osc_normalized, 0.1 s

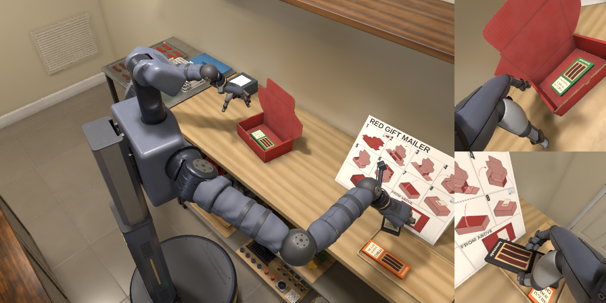R 636 -518 931, 29 18 -94, 54 -84 0, 49, tips 15 14 124, 23 76 125, 6 81 125, -10 42 56, -22 42 51. L 495 264 953, 0 0 -100, -97 23 0, 96, tips 15 12 123, 23 -104 125, 6 -107 125, -10 -40 66, -22 -39 60. Base. Camera -174 -882 1975, 34 63 -70, 86 -51 -5

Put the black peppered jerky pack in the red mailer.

[-0.001, 0.143, 0.026, 0.006, -0.001, 0.052, 0.28, 0.000, 0.000, 0.000, 0.000, 0.000, 0.000, 0.000, 0.000, 0.000, 0.000, 0.000, 0.000, 0.000, 0.000, 0.000, 0.000, 0.000, 0.000, 0.000, 0.000, 0.000, -1.00, 0.000, 0.000, 0.000, 0.000, 0.000, 0.000, 0.000, 0.000, 0.000, 0.000, 0.000, 0.000, 0.000, 0.000, 0.000, 0.000, 0.000, 0.000]
